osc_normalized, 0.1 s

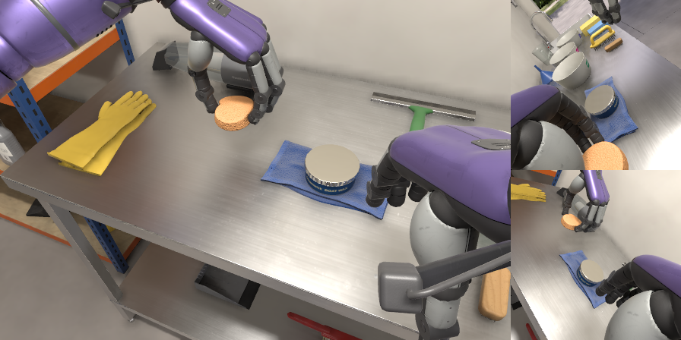R 634 -174 205, 0 0 -100, 91 42 0, 168, tips 26 -19 216, 37 182 218, 7 183 220, -22 184 213, -49 181 180. L 926 200 121, 0 0 -100, -10 100 0, 71, tips 26 -29 218, 37 -126 220, 7 -127 220, -22 -120 212, -48 -124 191. Camera 350 -120 620, 62 30 -73, 40 -92 -4

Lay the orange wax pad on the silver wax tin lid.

[0.000, 0.000, 0.000, 0.000, 0.000, 0.000, -1.00, 0.000, 0.000, 0.000, 0.000, 0.000, 0.000, 0.000, 0.000, 0.000, 0.000, 0.000, 0.000, 0.000, 0.000, 0.000, -0.014, -0.143, 0.003, 0.000, 0.000, 0.000, 0.33, 0.000, 0.000, 0.000, 0.000, 0.000, 0.000, 0.000, 0.000, 0.000, 0.000, 0.000, 0.000, 0.000, 0.000, 0.000]
